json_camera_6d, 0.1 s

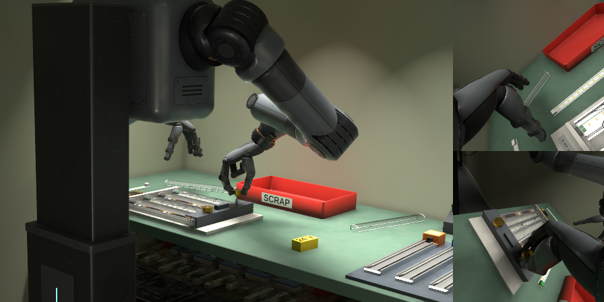R 28 101 1754, -2 99 16, -96 -7 28, 18, tips 16 28 123, 25 61 125, 6 64 125, -14 43 56. L -132 10 2024, -1 99 16, -72 10 -68, 96, tips 17 13 122, 29 -106 123, 6 -107 125, -18 -107 121. Base. Camera 1331, 2 -99 -16
{"right": {"position": [0.028, 0.101, 1.754], "rotation": [-0.289, 0.151, -0.946, -0.957, -0.070, 0.281], "gripper": 0.018, "thumb": [0.016, 0.028, 0.123], "index": [0.025, 0.061, 0.125], "middle": [0.006, 0.064, 0.125], "ring": [-0.014, 0.043, 0.056]}, "left": {"position": [-0.132, 0.010, 2.024], "rotation": [0.689, 0.127, -0.714, -0.725, 0.104, -0.681], "gripper": 0.096, "thumb": [0.017, 0.013, 0.122], "index": [0.029, -0.106, 0.123], "middle": [0.006, -0.107, 0.125], "ring": [-0.018, -0.107, 0.121]}, "base": [0.000, 0.000, 0.000]}

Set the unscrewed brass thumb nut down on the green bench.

{"right": {"position": [0.041, 0.099, 1.763], "rotation": [-0.395, 0.142, -0.908, -0.918, -0.086, 0.386], "gripper": 0.003, "thumb": [0.018, 0.047, 0.117], "index": [0.024, 0.051, 0.121], "middle": [0.006, 0.054, 0.121], "ring": [-0.013, 0.043, 0.056]}, "left": {"position": [-0.132, 0.010, 2.024], "rotation": [0.689, 0.127, -0.714, -0.725, 0.104, -0.681], "gripper": 0.096, "thumb": [0.017, 0.013, 0.122], "index": [0.029, -0.106, 0.124], "middle": [0.006, -0.107, 0.125], "ring": [-0.018, -0.107, 0.121]}, "base": [0.000, 0.000, 0.000]}
